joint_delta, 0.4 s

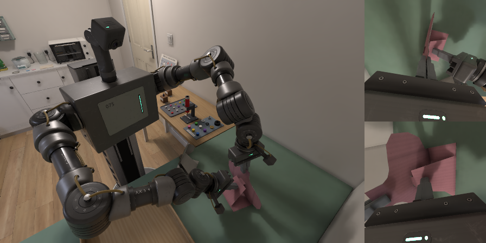R joints 83 10 -99 82 -22 -12 1, 634 135 63, 39 74 -55, -26 -49 -84, 0. L joints 118 4 -128 69 -70 30 123, 644 161 157, 10 11 -99, -46 -88 -14, 1. Torso joints 630. Base. Camera 746 -273 671, -56 58 -60, 73 68 -2

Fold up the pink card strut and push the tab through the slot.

R500499500498500502500500 L502475501520487466532499 B500500500
